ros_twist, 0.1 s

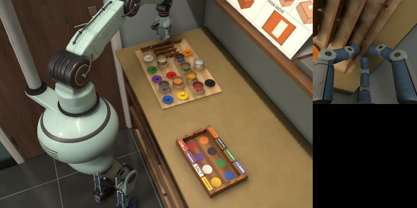R 677 79 65, 0 0 -100, 55 83 0, 20, tips 0 -20 146, 14 8 145, -14 8 145. Base. Camera -447 -759 1090, 51 42 -75, 60 -80 -4

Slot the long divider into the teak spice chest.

twist: {linear: {x: -0.009, y: -0.003, z: -0.012}, angular: {x: 0.00, y: 0.00, z: 0.00}}
gripper: {position: 0.019}
thumb: {thumb_x: 0.000, thumb_y: -0.024, thumb_z: 0.013}
index: {index_x: 0.050, index_y: 0.017, index_z: 0.026}
middle: {middle_x: -0.050, middle_y: 0.017, middle_z: 0.026}
cmd_vel: {linear: {x: 0.000, y: 0.000}, angular: {z: 0.00}}
